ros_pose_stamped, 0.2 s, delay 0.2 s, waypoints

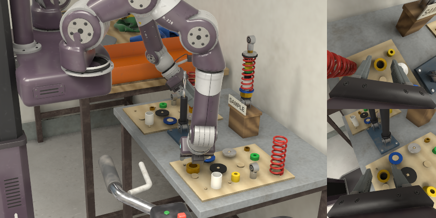R 374 -180 55, 24 67 -70, 94 -34 0, 56. L 567 194 50, 53 -37 -76, -58 -81 -1, 56. Base. Camera -260 -1369 840, 37 82 -43, 91 -40 1
right_pose: {position: {x: 0.3742, y: -0.1797, z: 0.0545}, orientation: {x: -0.754, y: -0.532, z: -0.315, w: 0.222}}
right_gripper: {position: 0.0560}
left_pose: {position: {x: 0.5667, y: 0.1939, z: 0.0497}, orientation: {x: 0.893, y: -0.289, z: 0.330, w: 0.100}}
left_gripper: {position: 0.0558}
base: {forward: 0.0000, left: 0.0000, turn_left: 0.000}

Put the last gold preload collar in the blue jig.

right_pose: {position: {x: 0.3743, y: -0.1800, z: 0.0553}, orientation: {x: -0.754, y: -0.532, z: -0.315, w: 0.222}}
left_pose: {position: {x: 0.5659, y: 0.1946, z: 0.0560}, orientation: {x: 0.878, y: -0.284, z: 0.368, w: 0.113}}
base: {forward: 0.0000, left: 0.0001, turn_left: 0.000}
